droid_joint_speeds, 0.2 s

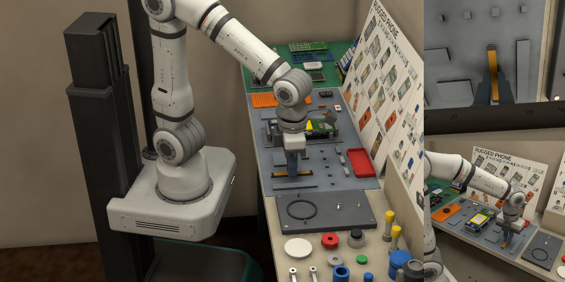R joints 20 -5 125 0 60 -37, 384 -117 19, 0 0 -100, 30 -95 0, 10. Torso joints 246. Camera 584 -1363 930, -25 80 -55, 96 26 -6

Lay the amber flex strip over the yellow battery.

[0.00, -0.02, -0.03, 0.00, 0.05, 0.00, 0.93, 0.000]
